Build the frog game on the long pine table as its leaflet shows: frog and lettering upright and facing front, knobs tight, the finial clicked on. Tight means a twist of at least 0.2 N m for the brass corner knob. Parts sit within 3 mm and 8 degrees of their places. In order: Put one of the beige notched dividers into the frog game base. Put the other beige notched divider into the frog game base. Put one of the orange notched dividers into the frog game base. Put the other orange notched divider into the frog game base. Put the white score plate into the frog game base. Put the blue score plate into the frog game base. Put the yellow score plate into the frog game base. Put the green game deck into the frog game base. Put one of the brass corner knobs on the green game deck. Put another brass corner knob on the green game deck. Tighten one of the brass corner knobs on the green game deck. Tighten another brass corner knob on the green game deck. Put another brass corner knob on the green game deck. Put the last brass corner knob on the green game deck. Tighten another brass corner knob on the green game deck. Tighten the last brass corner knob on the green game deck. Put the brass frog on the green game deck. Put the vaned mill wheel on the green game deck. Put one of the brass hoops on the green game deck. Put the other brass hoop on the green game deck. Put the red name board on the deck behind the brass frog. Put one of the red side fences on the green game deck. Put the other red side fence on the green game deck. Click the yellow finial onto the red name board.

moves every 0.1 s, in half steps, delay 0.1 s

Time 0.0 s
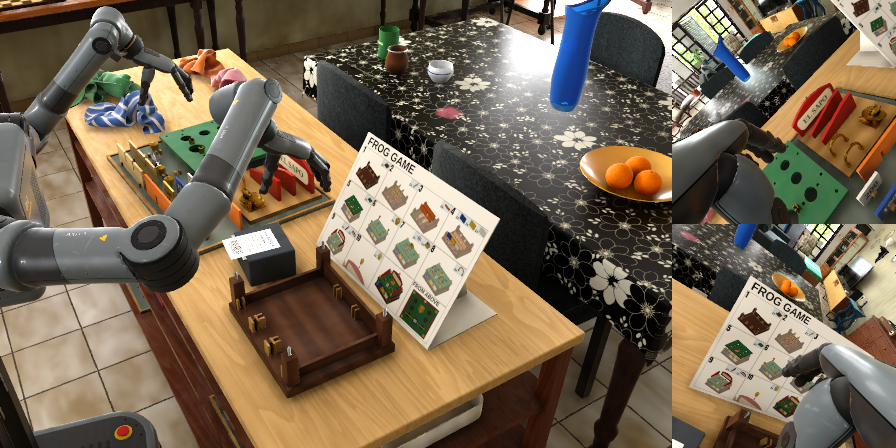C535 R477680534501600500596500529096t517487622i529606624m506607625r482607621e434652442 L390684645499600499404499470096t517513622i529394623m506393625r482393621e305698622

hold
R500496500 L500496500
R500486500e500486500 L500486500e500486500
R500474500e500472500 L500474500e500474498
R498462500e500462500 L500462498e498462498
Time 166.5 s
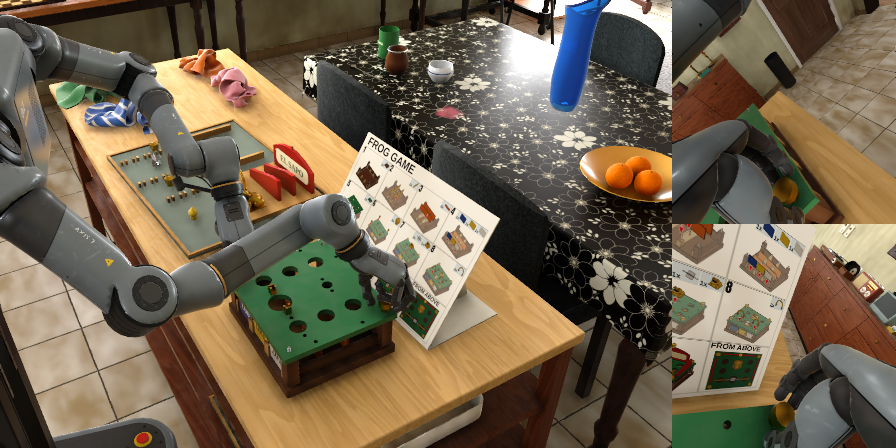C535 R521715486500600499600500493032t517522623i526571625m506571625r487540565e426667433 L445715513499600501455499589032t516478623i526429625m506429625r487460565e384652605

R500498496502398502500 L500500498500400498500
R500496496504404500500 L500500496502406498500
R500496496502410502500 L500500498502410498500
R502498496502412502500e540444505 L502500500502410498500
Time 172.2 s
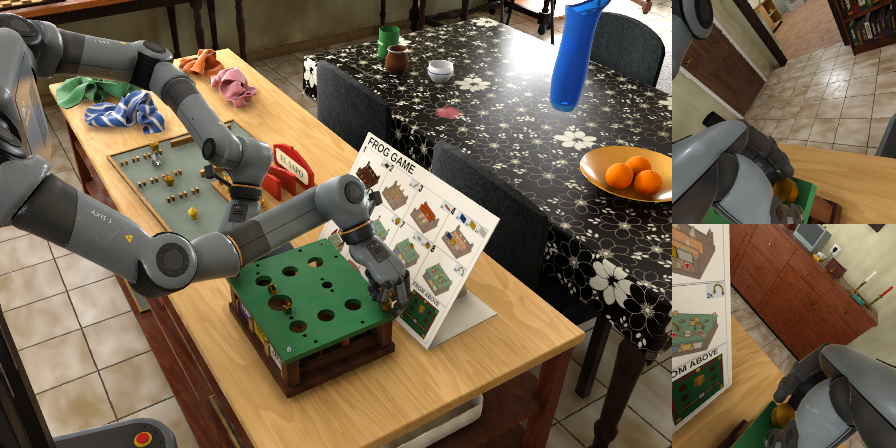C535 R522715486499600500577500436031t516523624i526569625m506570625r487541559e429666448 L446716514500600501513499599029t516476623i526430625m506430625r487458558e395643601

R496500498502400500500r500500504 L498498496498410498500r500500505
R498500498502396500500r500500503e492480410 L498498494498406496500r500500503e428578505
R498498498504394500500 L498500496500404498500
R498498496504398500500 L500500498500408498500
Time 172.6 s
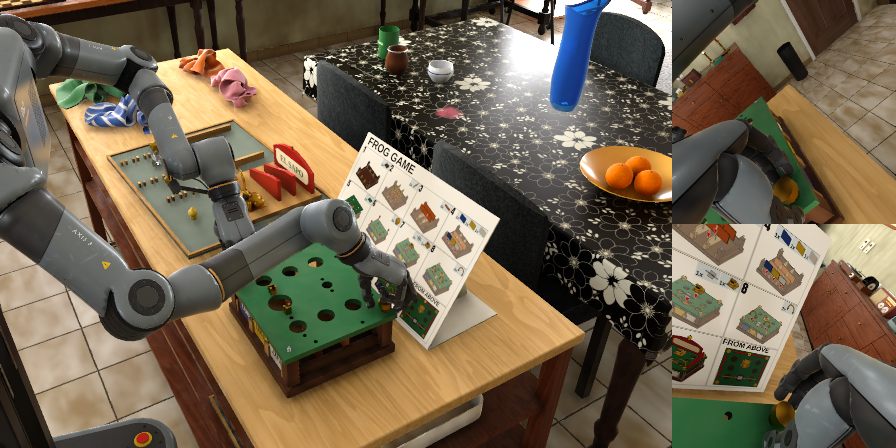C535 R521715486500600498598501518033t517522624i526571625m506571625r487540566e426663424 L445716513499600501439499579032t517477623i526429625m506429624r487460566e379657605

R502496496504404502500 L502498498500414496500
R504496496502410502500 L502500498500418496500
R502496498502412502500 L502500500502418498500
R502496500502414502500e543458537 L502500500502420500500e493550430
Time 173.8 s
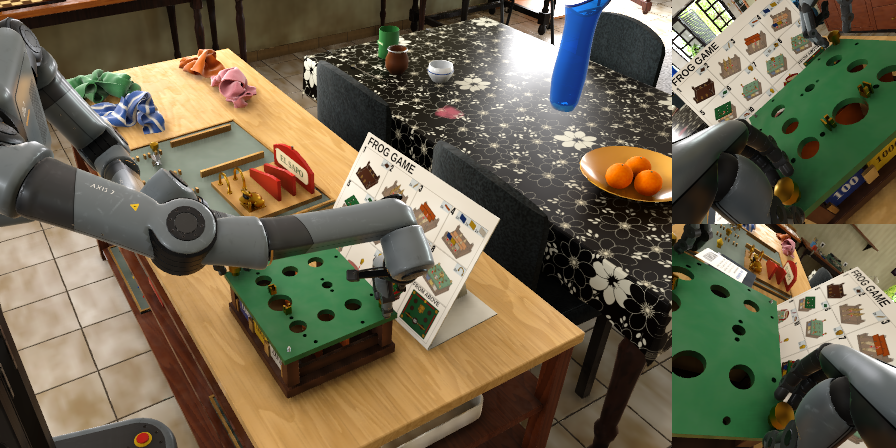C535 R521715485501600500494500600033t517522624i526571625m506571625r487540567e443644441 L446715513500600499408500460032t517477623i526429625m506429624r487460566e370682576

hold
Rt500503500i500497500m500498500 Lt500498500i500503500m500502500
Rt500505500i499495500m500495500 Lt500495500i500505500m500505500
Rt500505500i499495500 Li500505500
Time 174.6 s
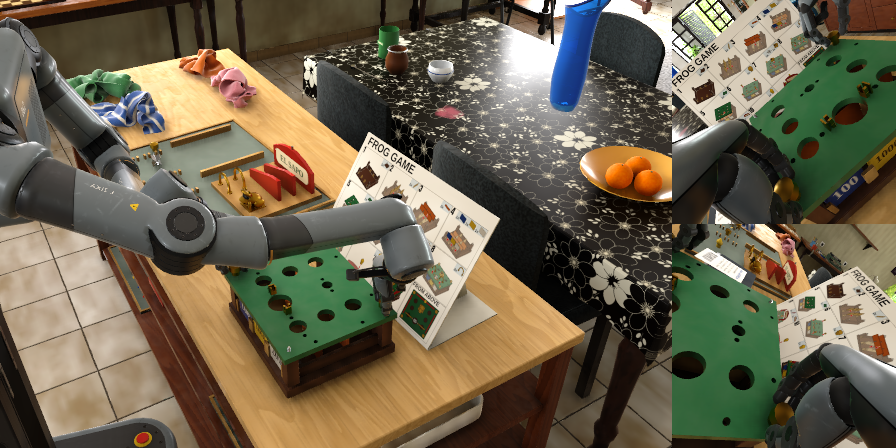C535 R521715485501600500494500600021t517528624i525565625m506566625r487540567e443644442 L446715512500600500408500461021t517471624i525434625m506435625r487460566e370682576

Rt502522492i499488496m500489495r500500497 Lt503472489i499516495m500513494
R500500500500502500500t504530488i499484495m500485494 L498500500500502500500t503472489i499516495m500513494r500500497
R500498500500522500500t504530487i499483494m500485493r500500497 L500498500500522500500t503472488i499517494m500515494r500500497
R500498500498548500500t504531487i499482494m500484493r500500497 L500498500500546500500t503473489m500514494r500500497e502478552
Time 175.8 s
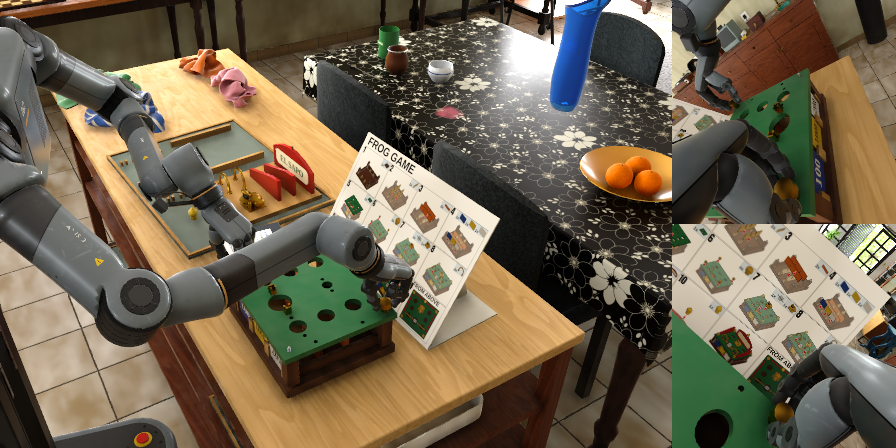C535 R521714485500600500590500543017t517530623i525564624m506564624r487541557e425664424 L445716513500600500427500568017t516469623i525435624m506436624r487459557e379657605

R502502500498596500500t502515496r500502499 L500498502500590502500t503479493r500499499
R502502500498592500500t502517495m500493497 L500500502500586502500t503478493m500510496e566426491
R502502500498592500500i499492497 L500500502500586502500t503479493i499512496r500499500
R502502500496596500500 L500500502500592502500t502481493m500509496
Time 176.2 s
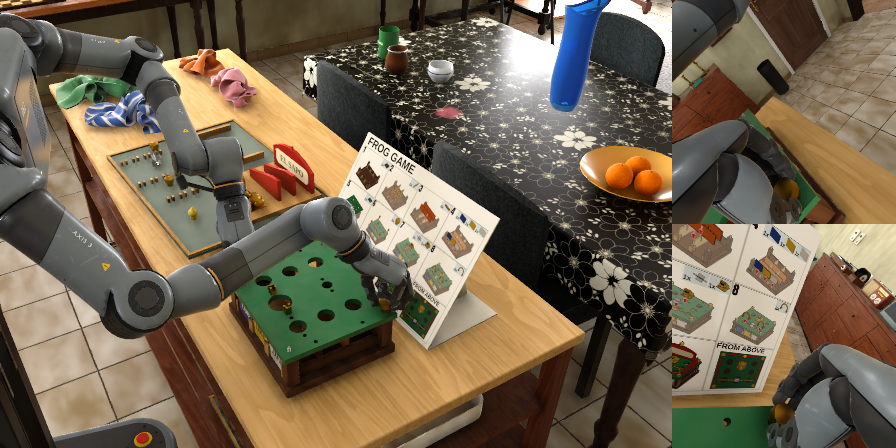C535 R521714486500600501597501474018t516530623i525563624m506564624r486543556e425669439 L446716514500600501486499599017t517469623i525435625m506436624r486458556e393641604

R504502500496598500500 L500500500500596502500t502483495i499511497m500508497
R504502500496602502500t503520493i499491497m500492497e534452610 L500500500500598502500t502484495i499510497
R502502500496584502500t504522493 L500498500500580502500
R500502498496542500500t504523492i499490497m500491496 L500498500500542502500t502485495i499509497m500507497
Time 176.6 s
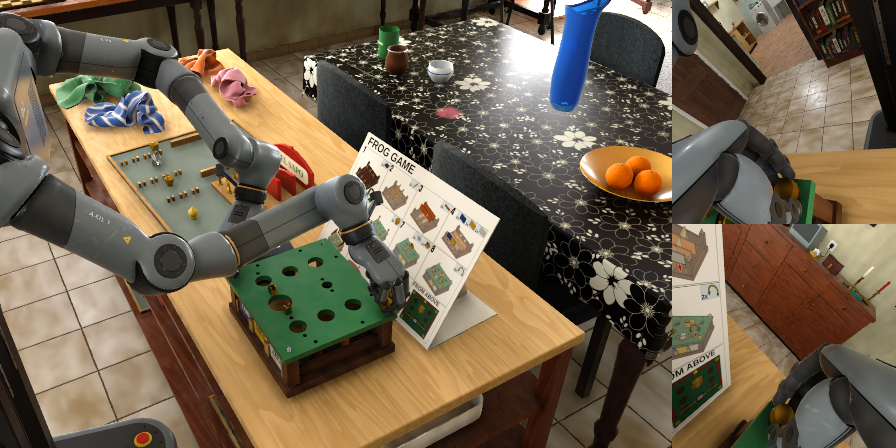C535 R522715486499600501561501421018t516529623i525562624m506564624r486543556e430664456 L446716514500600500547500588017t516470623i525436625m506436624r486457556e402641594

R498500498498512500500 Lt502486496
Lm500506498
Lt502484495m500507497
Rt502513496i500494498m500495498 Lt501491498i500505499m500504499
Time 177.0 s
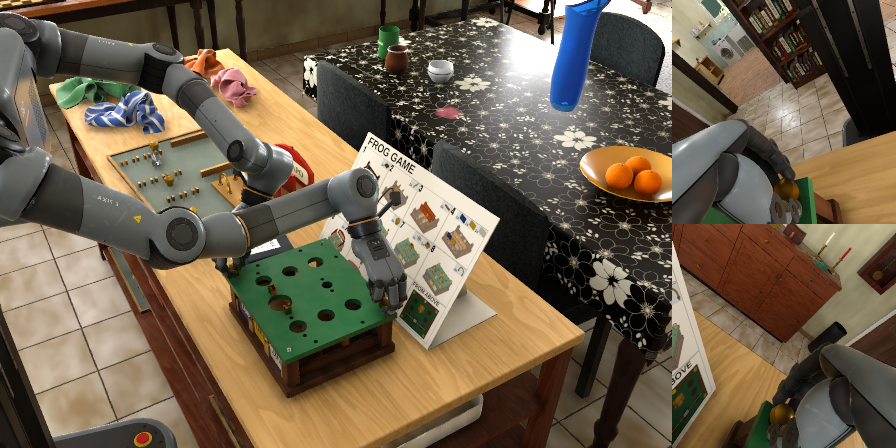C535 R522715486499600500545500411017t516530623i525563624m506564624r486543556e432660463 L446716514499600500563501578018t516470623i525436625m506436624r486457556e404641589

R500502500500496500500t500501500i500499500m500499500 L498498500500496498500t500499500i500501500m500501500
R500502500500492500500t500499500i500501500m500501500 L498498500500492498500t500501500i500499500m500499500
R498502500500488500500t500499500i500502500m500502500 L498500500500488500500t500501500i500498500m500498500
R498502500500478502500t500499500i500502500m500502500 L500500500500478500500t501501500i500497500m500498500
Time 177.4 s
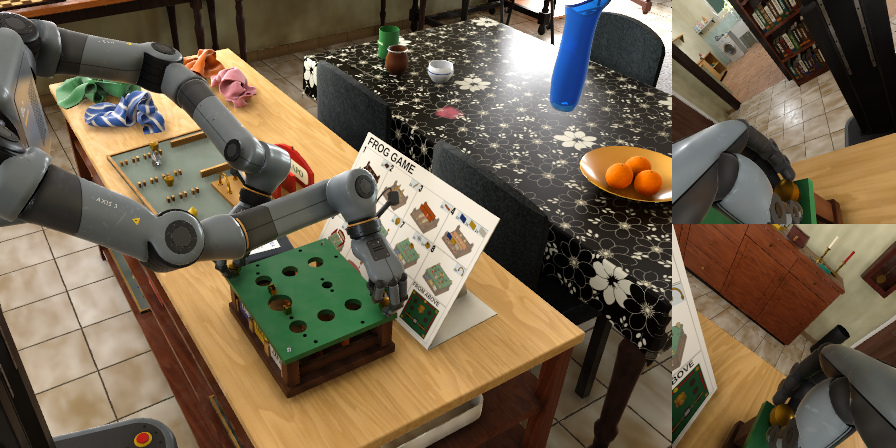C535 R522715486500600500550500413021t516528623i525564624m506566624r486543556e431662461 L446716514500600500559500581021t516473623i525435625m506435625r486457556e403641591

R498502500500462502500t500498500i500503500m500502500e491520451 L500500500500462500500t501502500i500497500m500497500
R498500500500442500500t501495500i500505500m500505500r500499503 L498500500500440500500t501505500i500495500m500495500r500501503
R498500498502422500500m500504500r500497506 L498500500500418500500r500501505
R496498498502410500500i500504500r500498507 L498500500500408500500t500503500r500501505
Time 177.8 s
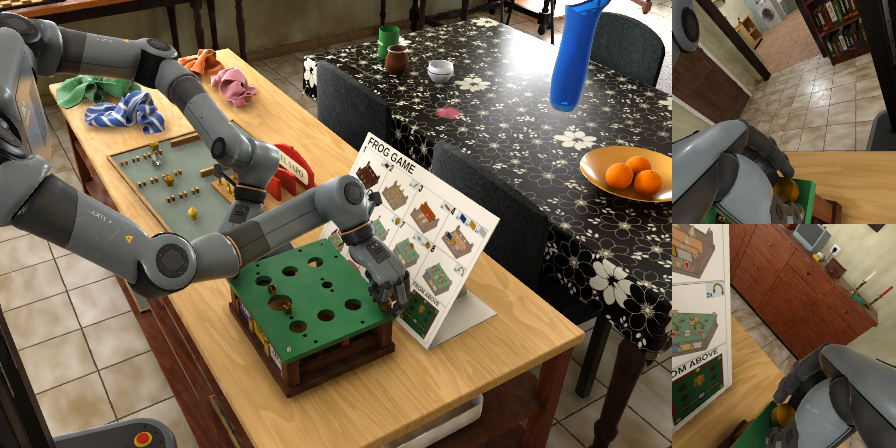C535 R522715486499600500581501441030t516524623i526569624m506570624r487542559e428667447 L446716514499600501518499598030t517476624i526430625m506430625r487458559e397641600

R496498498502410500500r500498506e482506409 L496500498500408500500r500501505e443522546
R498500498502412500500r500500505 L496500498500410498500r500501505
R500500498502414500500r500500503 L498500498498410498500r500501504e429572513
R500498498502412500500r500500502 L500500496498410496500r500501503
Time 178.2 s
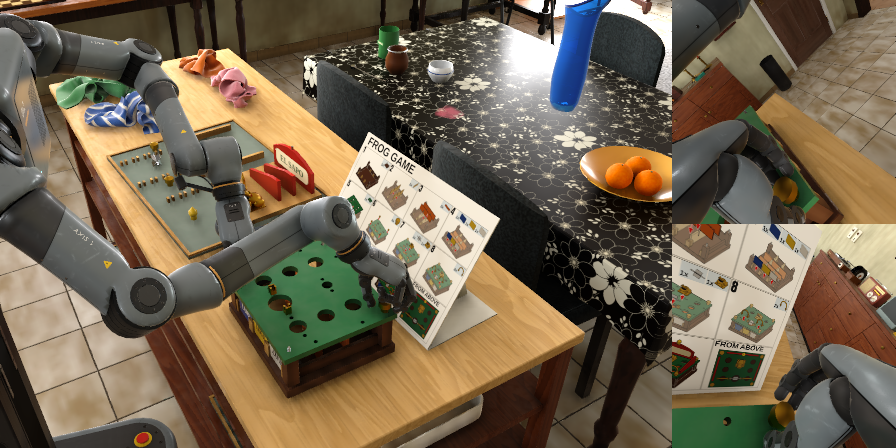C535 R521715486500600499600500505032t517523623i526571624m506571624r487540566e425666429 L445716513498600501451499587032t517477624i526429625m506429625r487459565e384650606

R498498498502410500500 L500500496500408496500
R500498496502406502500 L500500498500404498500
R502498496502406502500 L502500498500402498500
R502498496504410502500 L502500498502404498500e477572425
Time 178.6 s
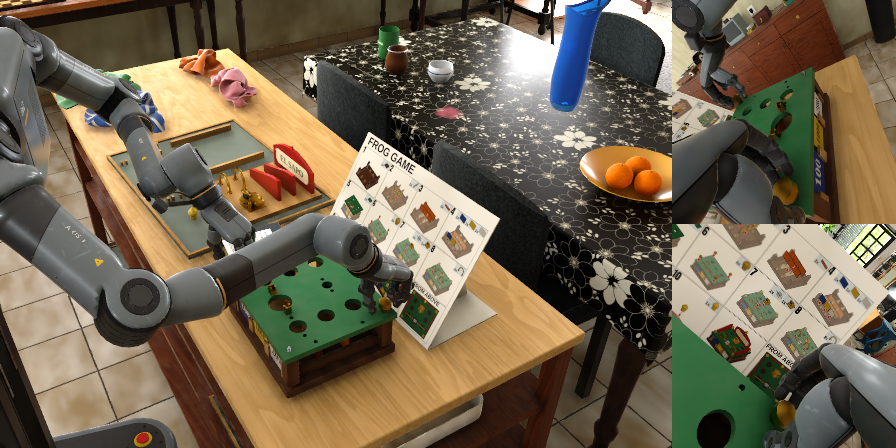C535 R521715485500600498573501568032t517523623i526571624m506571624r487540567e429657421 L445715513499600499406500534032t517477624i526429625m506429625r487460567e372670597

R502496498504410502500e544452525 L502502500502406500500
R504494500502412500500 L502500500502408500500
R504494502502416500500 L500500500502412498500
R500494504504444502500 L498500498502442498500
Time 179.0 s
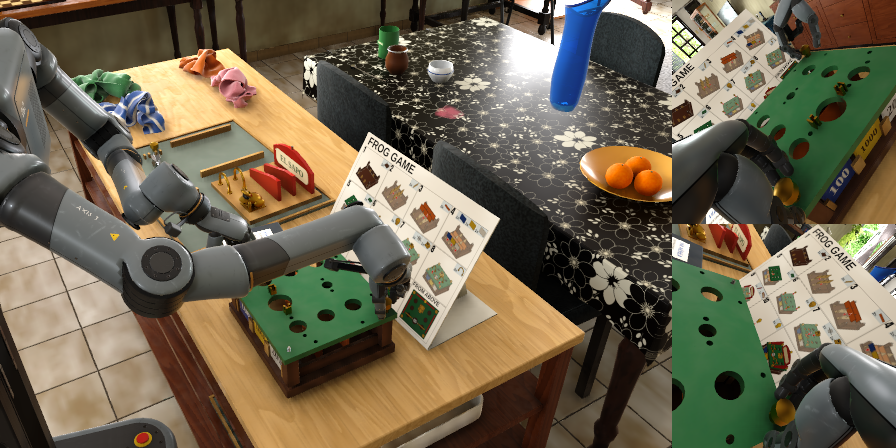C535 R521715484501600498516501599032t517522623i526571624m506571624r487540567e438649431 L446715512500600499406500466032t517477624i526429625m506429625r487460567e370681578

hold
hold
L498498500502500500500
hold
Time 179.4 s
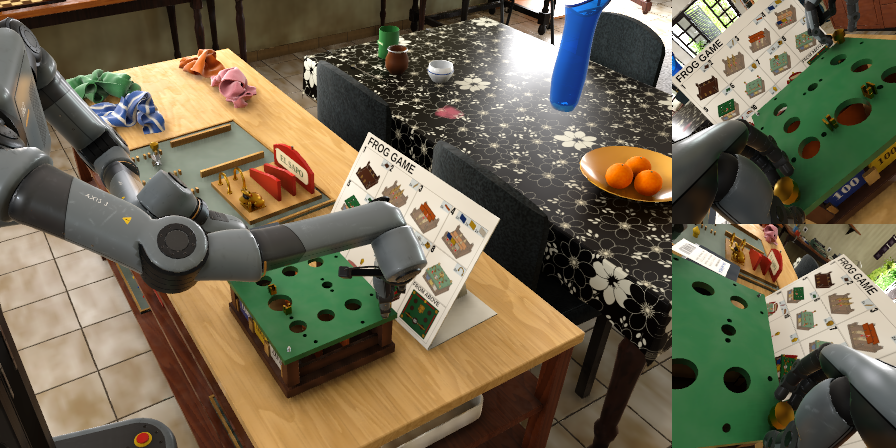C535 R521715485501600500507500600032t517523623i526571624m506571624r487540567e440647435 L445715512501600500410501457032t517477624i526429625m506429625r487460567e370682575

R500500500t500501500i500499500m500498500 Lt500498500i500503500m500503500
Rt500504500i500496500m500496500 Lt500495500i499506500m500505500
Rm500496500 L500500500m500505500
Rt500504500i500496500m500496500 Lt500496500i499506500m500505500
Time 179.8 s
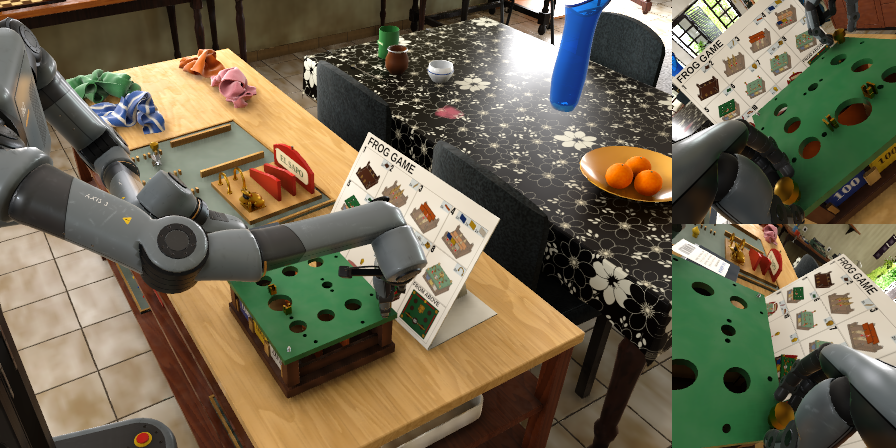C535 R521715485501600500507500600026t517525623i525568624m506567624r487540567e440647435 L446715512501600500410501457024t517474624i525433625m506433625r487460567e370682575

Rt500503500i500496500m500496500 Lt500496500i500501500m500504500
Rt500503500i500496500m500501500 Lt500498499i500503499m500502499
Rt500503500m500501500 Lt501489496i499508497m500506497r500500498
Ri500499499m500497499 Lt502483494i499511496m500508496r500500497
Rt502514496i499493498m500491497r500500498 Lt502481494i499512496m500509496
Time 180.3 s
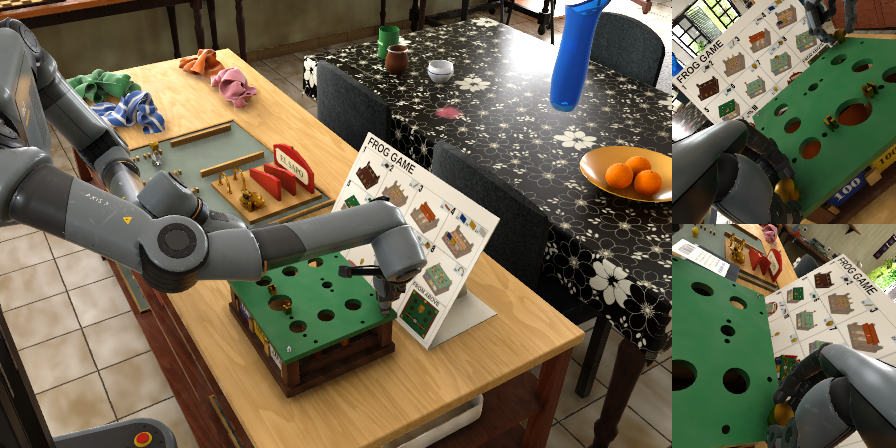C535 R521715485500600500507500600022t517528623i525565625m506567624r487540567e440647435 L446715513501600500410501457018t517470623i525435625m506436624r487460566e370682575

Rt502518494i499491497m500489496r500500497 Lt503476491i499515495m500512495r500500497
R500500498500504500500t502520493i499489497m500489496 L500498500500504500500t503475491r500500497
R500500498498532500500t502521493i499488497m500489496r500500497 L500498500500538500500t503474490i499516495m500513495e503482544
R500500500498568500500t502521493m500488496r500500497 L500498500500576500500r500500497
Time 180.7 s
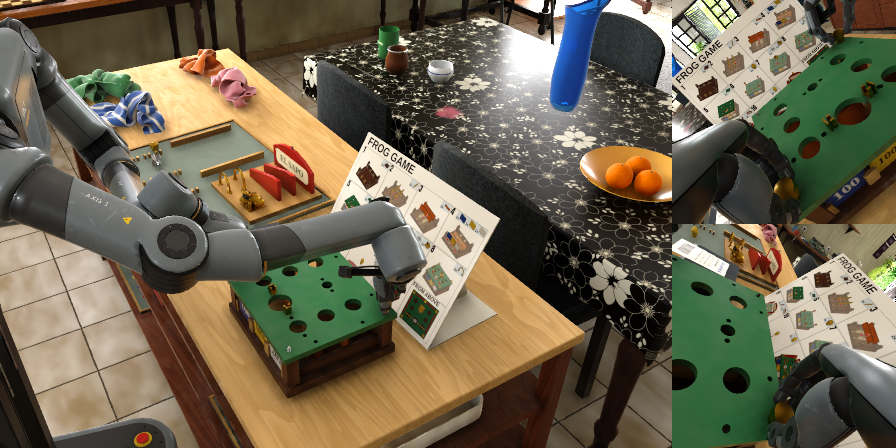C535 R521715485500600500511500599017t517531623i525564624m506564624r487540564e439648432 L446715512500600500407500462017t517469622i525436624m506437624r487460562e370681579

R498502500498584500500t503523492i499487496e455532427 L498498500500594500500t503478492i499513496m500510496
R500502500500586500500t503525490i499486495m500487495r500500497 L498500500500598502500t503479493r500500497
R500502500500588498500 L500500500500600502500i499514496
R500502500500590498500t503522492i499488496m500489495r500501497 L498500500500602500500i499513496r500499498e535416574
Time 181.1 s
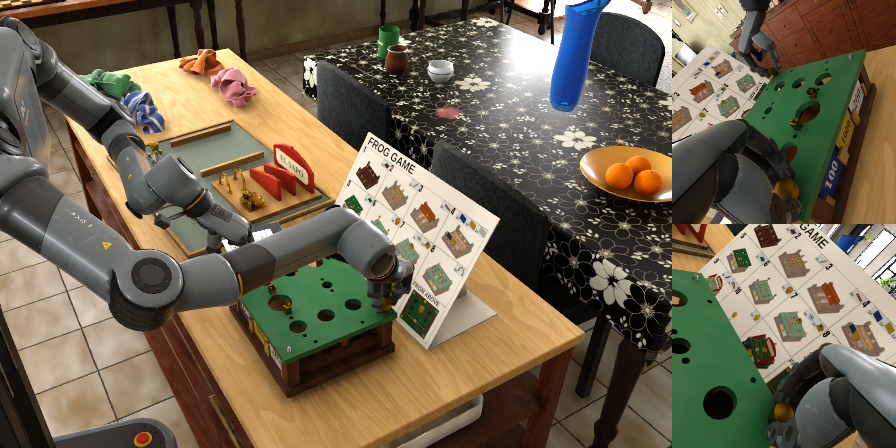C535 R521715485499600499561501580017t517531623i525564624m506564624r487540561e432653421 L445716513500600501402500522017t517469623i525435624m506437624r487460559e371672594

R500502502500590498500t502520493i499489497m500490496 L498500500498600500500t502480493i499512496
R502502502500586500500t502518494i499490497m500491496r500501498 L498500500498596502500t502482494m500509496r500499499
R502502500500582500500t502517494i499491497m500492497r500501498 L498500500498592502500t502483495i499511497m500508497r500499499
R502502500498580500500t502516495i499492497 L500500502500588502500t503484495i499510497r500499499e570418495
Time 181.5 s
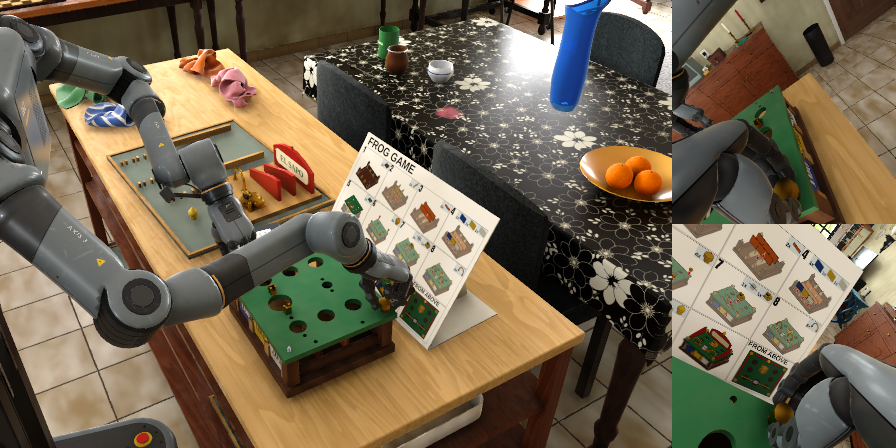C535 R521715486499600500598501517017t516530623i525563624m506563624r487541558e426663426 L445716513500600501452499588017t516470623i525436624m506437624r487459557e386647606

R502502500498580500500t502515496i499493498m500493498r500501499 L500500502500586502500r500499499
R502502500498580500500t503518494i499492497m500492497 L500500502500588502500
R502502500496588500500t503520494i499491498m500491497 L500500502500598502500
R502502500496596500500 L500500500500602502500t502482494i499512496m500509496
